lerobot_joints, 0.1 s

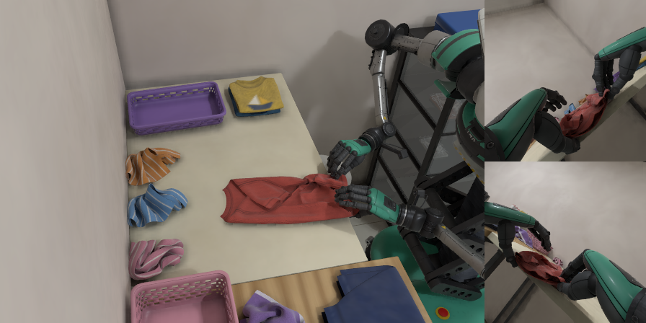R joints 84 69 -121 133 -66 -54 125, 459 -99 786, 70 38 -61, 53 30 79, 1, tips 15 36 125, 20 53 126, 4 52 126, -13 47 122, -28 49 109. L joints 55 52 -92 126 -66 -55 111, 472 12 787, 75 -40 -53, -47 25 -85, 74, tips 15 -2 124, 21 -91 126, 4 -91 125, -13 -92 122, -28 -93 108. Torso joints 149. Base. Camera 921 792 1772, -14 -71 -69, -98 19 0
{"right_j1.pos": 83.6, "right_j2.pos": 69.4, "right_j3.pos": -120.9, "right_j4.pos": 133.2, "right_j5.pos": -66.4, "right_j6.pos": -54.4, "right_j7.pos": 124.7, "right_grip.pos": 1, "right_thumb_x.pos": 15.0, "right_thumb_y.pos": 36.5, "right_thumb_z.pos": 125.5, "right_index_x.pos": 19.6, "right_index_y.pos": 53.0, "right_index_z.pos": 126.0, "right_middle_x.pos": 3.8, "right_middle_y.pos": 52.2, "right_middle_z.pos": 126.3, "right_ring_x.pos": -12.8, "right_ring_y.pos": 47.1, "right_ring_z.pos": 121.9, "right_little_x.pos": -27.6, "right_little_y.pos": 48.9, "right_little_z.pos": 109.1, "left_j1.pos": 55.2, "left_j2.pos": 52.3, "left_j3.pos": -92.0, "left_j4.pos": 125.5, "left_j5.pos": -66.1, "left_j6.pos": -55.0, "left_j7.pos": 110.8, "left_grip.pos": 77, "left_thumb_x.pos": 15.0, "left_thumb_y.pos": -2.3, "left_thumb_z.pos": 124.5, "left_index_x.pos": 20.8, "left_index_y.pos": -91.1, "left_index_z.pos": 125.6, "left_middle_x.pos": 3.7, "left_middle_y.pos": -91.2, "left_middle_z.pos": 125.2, "left_ring_x.pos": -12.7, "left_ring_y.pos": -91.7, "left_ring_z.pos": 122.0, "left_little_x.pos": -27.6, "left_little_y.pos": -93.4, "left_little_z.pos": 107.7, "t1.pos": 148.9, "forward.pos": 0.0, "left.pos": 0.0, "turn_left.pos": 0.0}

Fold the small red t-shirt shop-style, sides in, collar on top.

{"right_j1.pos": 83.6, "right_j2.pos": 69.4, "right_j3.pos": -120.9, "right_j4.pos": 133.2, "right_j5.pos": -66.3, "right_j6.pos": -54.4, "right_j7.pos": 124.7, "right_grip.pos": 0, "right_thumb_x.pos": 17.2, "right_thumb_y.pos": 59.0, "right_thumb_z.pos": 117.0, "right_index_x.pos": 19.5, "right_index_y.pos": 40.6, "right_index_z.pos": 121.1, "right_middle_x.pos": 4.5, "right_middle_y.pos": 44.7, "right_middle_z.pos": 122.7, "right_ring_x.pos": -12.7, "right_ring_y.pos": 47.0, "right_ring_z.pos": 122.0, "right_little_x.pos": -27.5, "right_little_y.pos": 48.9, "right_little_z.pos": 109.1, "left_j1.pos": 55.2, "left_j2.pos": 53.2, "left_j3.pos": -91.7, "left_j4.pos": 127.1, "left_j5.pos": -65.3, "left_j6.pos": -55.1, "left_j7.pos": 109.8, "left_grip.pos": 61, "left_thumb_x.pos": 15.0, "left_thumb_y.pos": -10.6, "left_thumb_z.pos": 124.5, "left_index_x.pos": 20.9, "left_index_y.pos": -83.9, "left_index_z.pos": 125.7, "left_middle_x.pos": 3.7, "left_middle_y.pos": -83.7, "left_middle_z.pos": 125.3, "left_ring_x.pos": -12.7, "left_ring_y.pos": -84.7, "left_ring_z.pos": 122.0, "left_little_x.pos": -27.6, "left_little_y.pos": -84.8, "left_little_z.pos": 109.5, "t1.pos": 148.9, "forward.pos": -0.2, "left.pos": 0.0, "turn_left.pos": 0.0}
